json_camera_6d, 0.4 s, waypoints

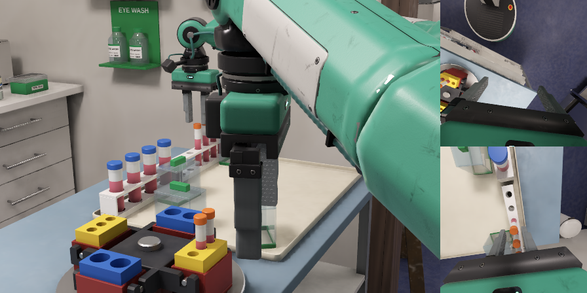R -57 -70 1504, 3 96 28, -88 -11 47, 34. L 36 64 562, 2 96 28, -20 28 -94, 110. Base. Camera 1354, -2 -96 -28
{"right": {"position": [-0.057, -0.070, 1.504], "rotation": [-0.480, 0.261, -0.837, -0.877, -0.115, 0.467], "gripper": 0.034}, "left": {"position": [0.036, 0.064, 0.562], "rotation": [0.980, 0.037, -0.197, -0.199, 0.278, -0.940], "gripper": 0.110}, "base": [0.000, 0.000, 0.000]}

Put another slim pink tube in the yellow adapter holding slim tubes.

{"right": {"position": [-0.057, -0.053, 1.508], "rotation": [-0.480, 0.261, -0.838, -0.877, -0.115, 0.467], "gripper": 0.034}, "left": {"position": [0.036, 0.065, 0.562], "rotation": [0.980, 0.037, -0.196, -0.199, 0.279, -0.939], "gripper": 0.110}, "base": [0.000, 0.000, 0.000]}
